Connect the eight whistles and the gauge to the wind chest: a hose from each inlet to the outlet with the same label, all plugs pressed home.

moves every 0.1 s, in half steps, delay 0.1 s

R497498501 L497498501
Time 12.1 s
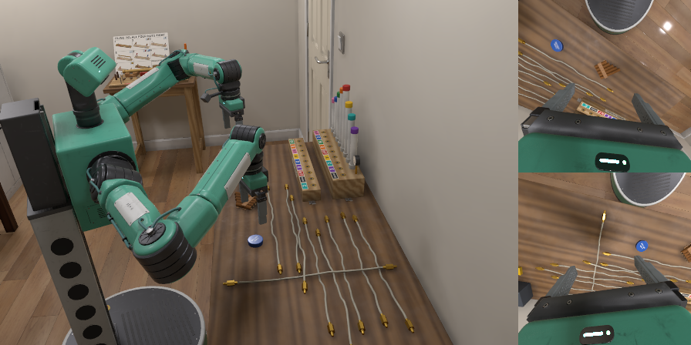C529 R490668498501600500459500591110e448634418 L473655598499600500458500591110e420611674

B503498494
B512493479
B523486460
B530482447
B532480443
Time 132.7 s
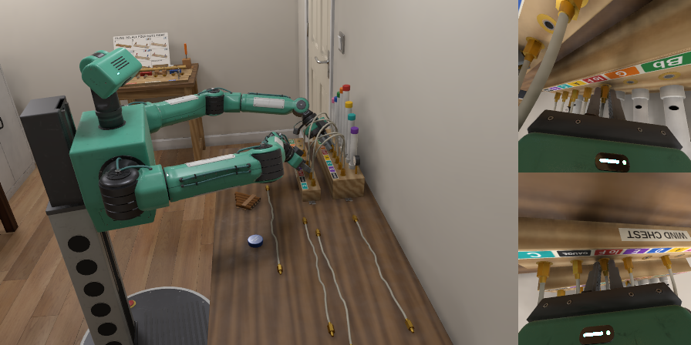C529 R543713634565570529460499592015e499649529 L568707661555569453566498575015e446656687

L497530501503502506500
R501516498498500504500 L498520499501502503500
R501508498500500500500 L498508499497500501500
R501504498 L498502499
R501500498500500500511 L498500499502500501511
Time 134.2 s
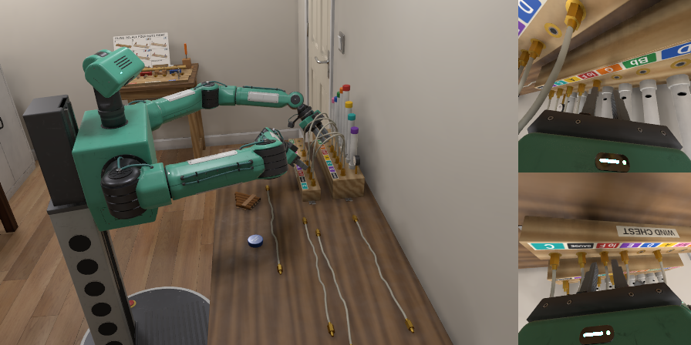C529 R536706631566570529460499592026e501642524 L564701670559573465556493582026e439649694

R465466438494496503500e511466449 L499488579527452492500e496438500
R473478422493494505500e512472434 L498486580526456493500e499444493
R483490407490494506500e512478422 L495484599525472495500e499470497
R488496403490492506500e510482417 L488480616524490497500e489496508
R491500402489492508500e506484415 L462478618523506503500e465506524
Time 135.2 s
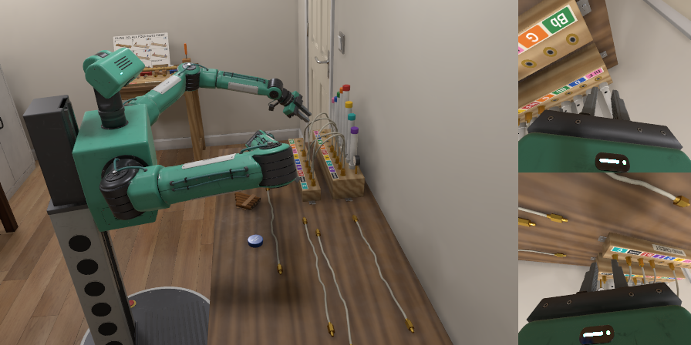C529 R526698589556579525450509586026e504628487 L546692713568573513535453581026e417631706

R493500401489492508500 L376472473519522515500
R492498403487492507500 L390478451519522515500
R491498402488492505500e474490416 L423490414515516515500
R491498402490492506500e469488418 L460500384511510513500
R492500400489492508500 L484508367510506512500
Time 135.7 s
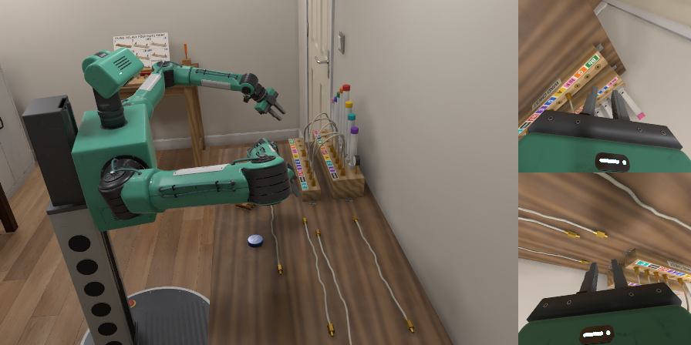C529 R524698564549585520443514581026e499625463 L518686703562578514554446564026e393630713

R492500403489494508500 L492508366508504511500e563470479
R490498404488492505500 L492510366507504513500e572466475
R490498404488492505500 L491508371508504511500e580466468
R489498401487492507500 L492510369506504510500e590468459
R491498402489492508500 L492510369506504510500e593468452
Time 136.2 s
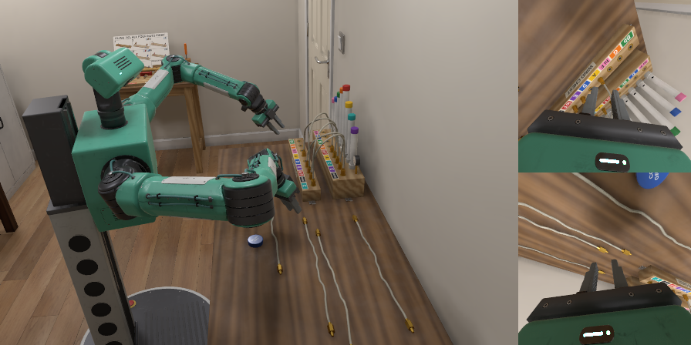C529 R522698539543589515436518575026e488624441 L515688670554582518562447558026e408623708

R491498402490492506500 L492508369508504511500e597470445
R490498404488492505500 L491508371508504511500e597470436
R491498402487492507500 L491510371506504510500e598472425
R492496405489492508500 L492510374506504510500
R490496404490492506500 L492508374508504511500
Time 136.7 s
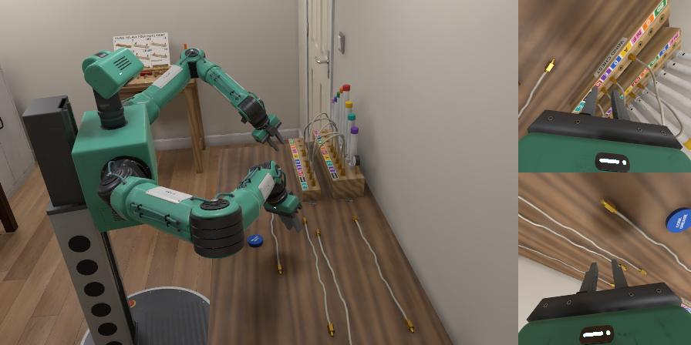C529 R520698513537593509430521568026e472627422 L514691636547586521569449552026e432615693

R490496404488492505500 L492508374508504511500
R490498404488492505500 L491508371506504510500e587490396
R492496405488492505500 L491508371506504510500e580490388
R492496405487492507500 L490508373506504510500e573496385
R490496404487494507500 L490508373506504510500e565504381
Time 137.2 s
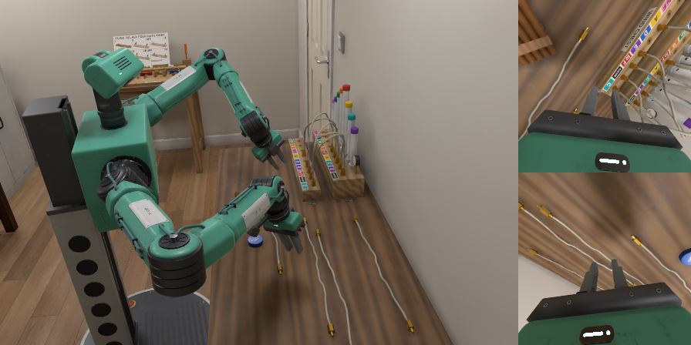C529 R518698488531595503424523560026e453635407 L512693603540588526575453546026e455611668

R492496405488494505500 L491510375506504510500e557508379
R491496407488492505500 L493508376506504510500
R491496414488492505500 L492508378507504508500
R493496424490494506500 L491508384507504508500
R494496443491496504500 L492506408505502507500e520516402
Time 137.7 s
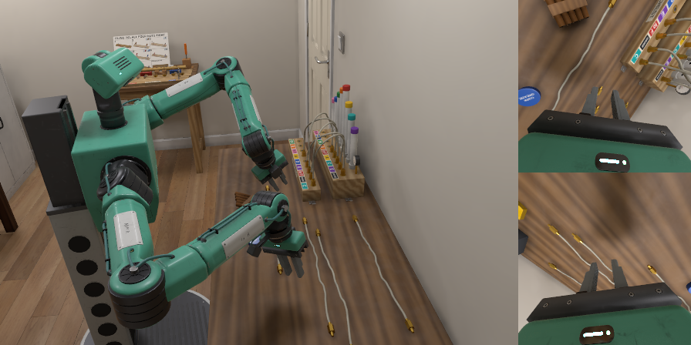C529 R516697463526597495419524553026e437644399 L511696569532590530580457541026e469613637

R496496461495496502500 L495502436503502504500
R496496482 L496500469
hold
L498498504500500500500
hold
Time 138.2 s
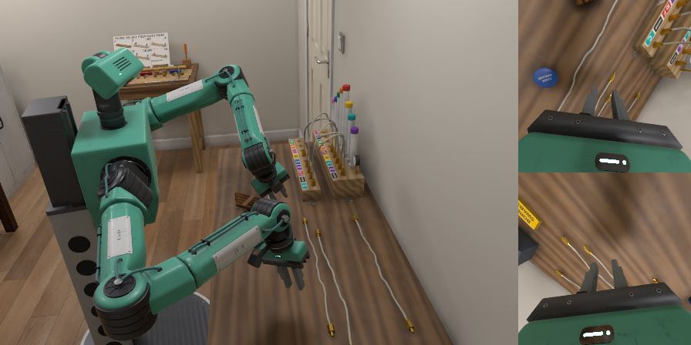C529 R515697454524597492417524549026e431647397 L510697554530590533583459538026e472615622

L499498502
hold
hold
R498496504
hold
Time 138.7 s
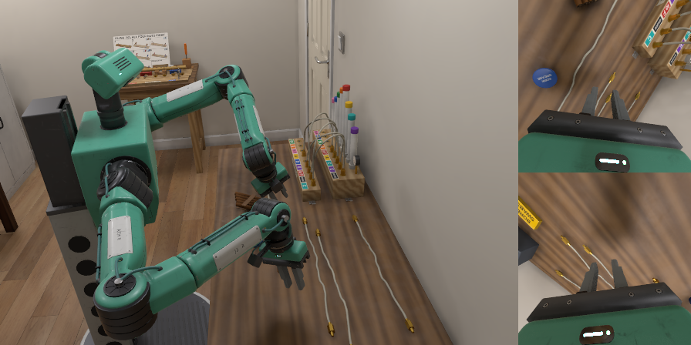C529 R515697454524597492417525550026e431647397 L510697555530590533583459538026e472615621

hold
R497498501
hold
R508500502496498503500 L493498517501500503500
R529504502490494506500 L484496543502498508500
R558510501481488510500 L474496579506496514500
R584516499472480515500 L466494607510494519500e486488574
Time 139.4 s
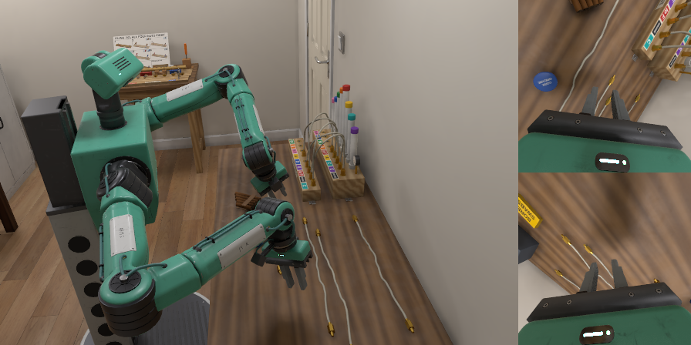C529 R518698454522597490415524547026e436644399 L509697558527590534583461538026e472615625

R600520499468476517500 L460492623511494522500e478484584
R610520497466476518500 L455490628512494524500e474488588
R613522496465474520500 L454490630512494524500e471494589
R615520497465474520500 L455490628512494524500e468496585
R615520497465474520500 L455490628512494524500e463496582
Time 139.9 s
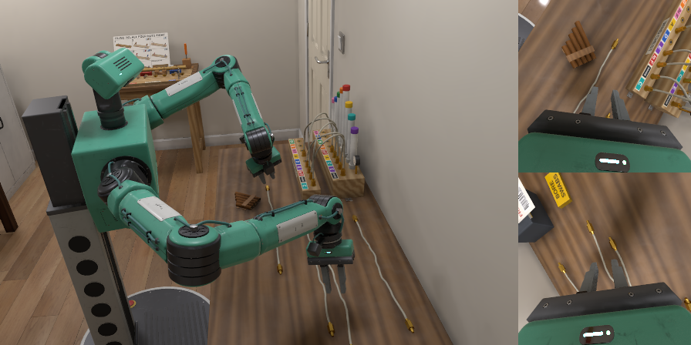C529 R544703453511594466405519523026e466632416 L499695588508590543588474539026e466612647

R616518498463474519500e607516613 L456490630514494525500e459498582
R615520497464474517500e597536617 L456490630514494525500e456498579
R607526498469476515500e583540616 L457490629512494524500e454500573
R594532498476480512500 L456488626512494524500e452500570
R571538499483488507500 L457488624513494523500e450500564
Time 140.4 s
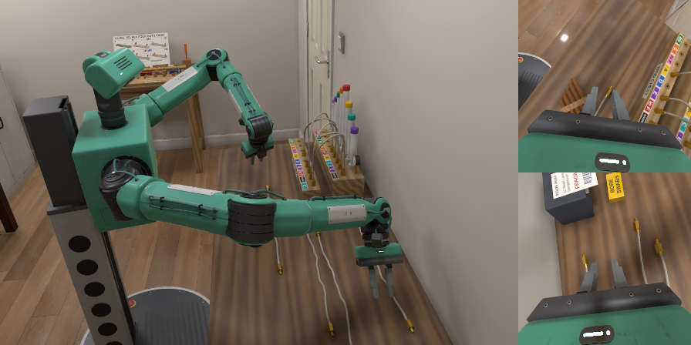C529 R573709453505581441400505498026e492635444 L488693621486585552590489542026e454611669

R548540498489494503500 L463490605512494520500e459502551
R535540498496496500500 L471492580509496516500e469504538
R522528501 L484494548506498510500e483502520
R507514499 L491496520
L497496505
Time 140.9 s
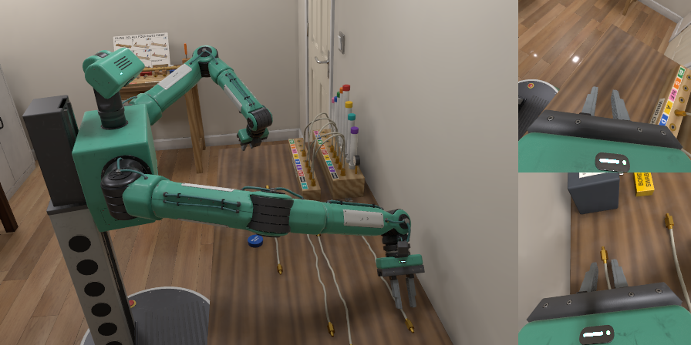C529 R587719453506576435400500491026e500645461 L480691645471577557589500545026e444611681

R496498498
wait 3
L499500502
hold
hold
L497500501
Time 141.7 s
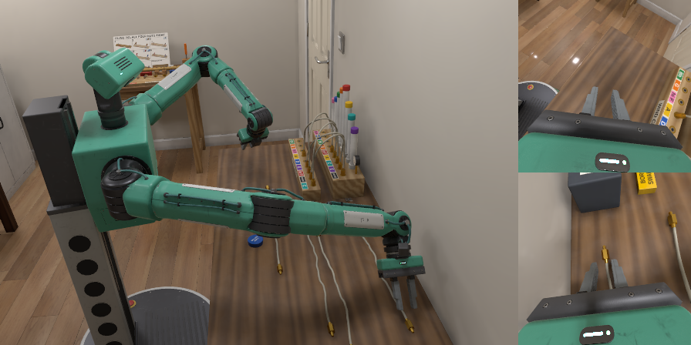C529 R587720453506576435400500491026e500645461 L480691646471576558589500545026e444611682

hold
R497498496
R499506481496500500500
R498516465489500499500
R496522464489500499500
R498522474492500498500e500534504
R496520486496500500500e502534508
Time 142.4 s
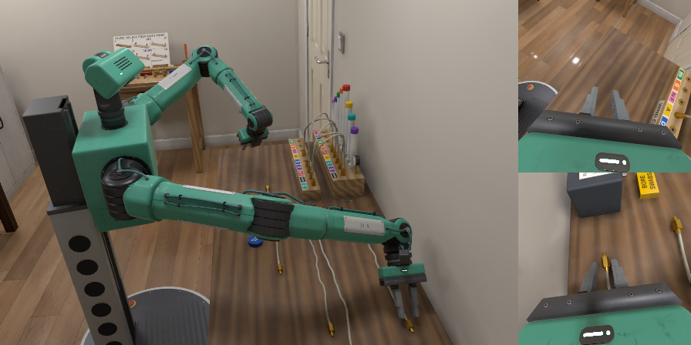C529 R587723447506572431400500491026e500648461 L480691646471576558589500545026e444611682

R496518495
R497508501
R497500501500500500474
hold
hold
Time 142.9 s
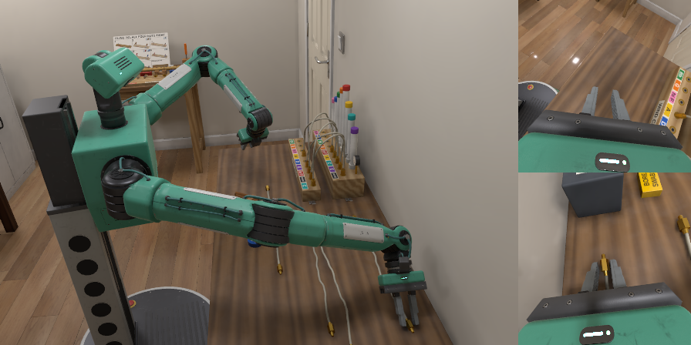C529 R587726446506571430400500491016e500652461 L480691646471576558589500545026e444611682

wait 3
R496478507
R492454511
R476436515501502498500
R455440512500504500500
R438456510500506500500
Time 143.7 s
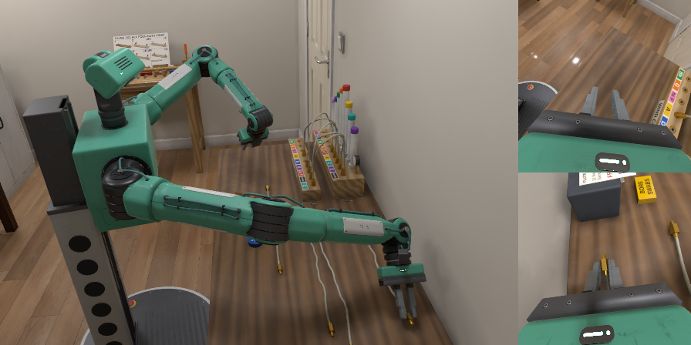C529 R585719447506571430400500492015e499647458 L480692646471576558589500545026e444611682

R428476507500510500500
R431486506499510502500e480480465
R444488504499508502500
R467492503
hold
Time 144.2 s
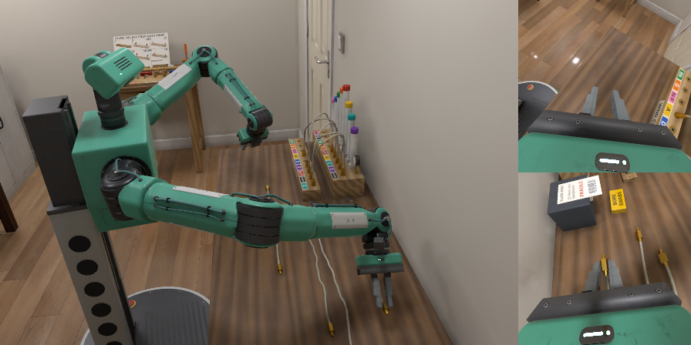C529 R570713449502571429400500498015e493640446 L480691646471576558589500545026e444611682

hold
hold
hold
R499498506
R501498514500498500500 B500498498
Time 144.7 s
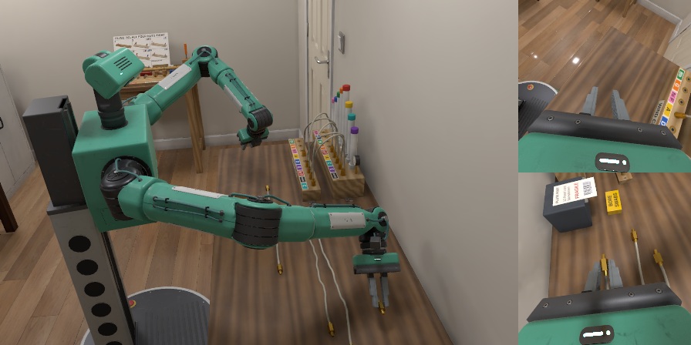C529 R569713449501571429400500498015e492639445 L480691646471576558589500545026e444611682

R506498528 B500496494
R511498540500496500500 B499494489
R515498553500494500500 L498498499 B499492486
R517496566501492498500 B499490483
R519498576501492498500e530504559 B499488481
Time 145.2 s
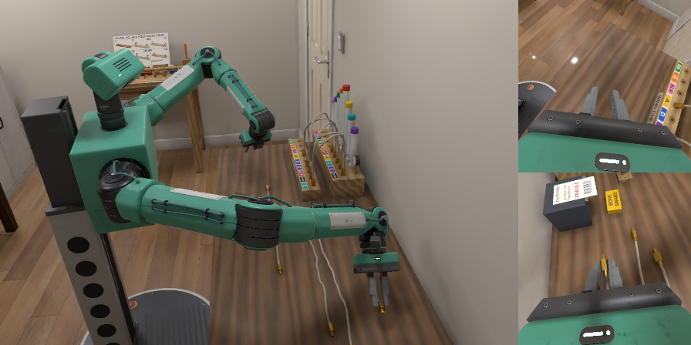C529 R569713450501571429400500498015e493640445 L483691640473576559591500542026e447611677

R523500580500492500500 B499488479
R524498587500490500500 B499487478
R522498586500490500500 B499487477
R521498584500492500500 B499487478
R521498579500492500500 B499488479
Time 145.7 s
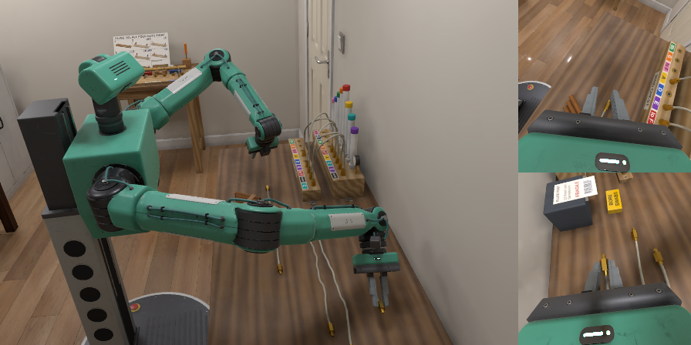C529 R569713450501571429400500498015e493641444 L491691625478576561594500535026e457611665

R519498571501492498500e523506560 B499489481
R515496565501492498500 B499490483
R511496551 B500492486
R508498536500496500500 B500494490
R507498522 B500497494
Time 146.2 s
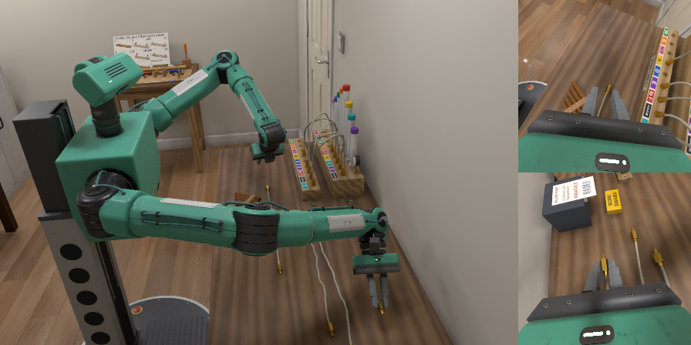C529 R568713449501571430400500499015e491643443 L496691612481576562596500529026e466610654

R503496515 B500498498
R501496519500498500500 B500498497
R505496530500496500500 B500496494
R509500539500496500500 B500494490
R511500551500494500500 B501492486
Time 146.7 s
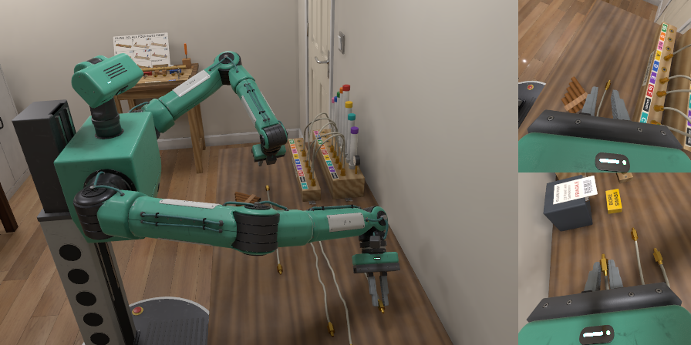C529 R569713450502571429400500498015e491643444 L497691609482576562596500527026e468610651

R514500564500494500500 B501490483
R515498574500492500500e518508568 B501489481
R518498582500492500500 B501488479
R518496586501490498500 B501487478
R517498588501490498500 B501486478
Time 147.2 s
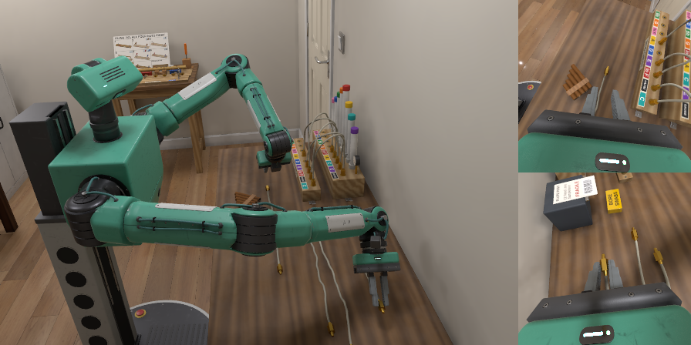C529 R569713450501571429400500498015e490645446 L503691595487576563598500521026e476610640

R519498585500490500500 B501487478
R517498579500492500500 B502488479
R516498572500492500500 B501489481
R515498562501494498500 B501490484
R509498548501494498500 B501492487
